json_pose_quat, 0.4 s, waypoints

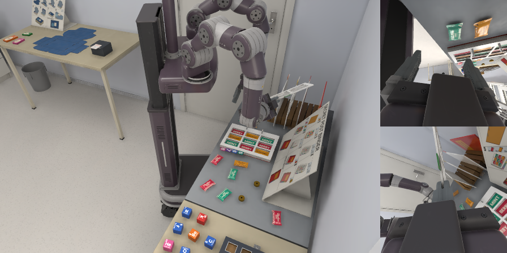R 386 -258 296, 58 78 -23, 39 -52 -76, 3. L 286 5 85, -37 -52 -77, 63 -75 21, 94. Base. Camera 100 -1232 1016, -6 75 -66, 100 4 -5
{"right": {"position": [0.386, -0.258, 0.296], "rotation": [0.492, -0.784, -0.014, -0.378], "gripper": 0.003}, "left": {"position": [0.286, 0.005, 0.085], "rotation": [0.204, 0.896, 0.288, -0.271], "gripper": 0.094}, "base": [0.000, 0.000, 0.000]}

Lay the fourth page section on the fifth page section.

{"right": {"position": [0.297, -0.279, 0.188], "rotation": [0.575, -0.707, 0.197, -0.361], "gripper": 0.000}, "left": {"position": [0.286, 0.004, 0.085]}}
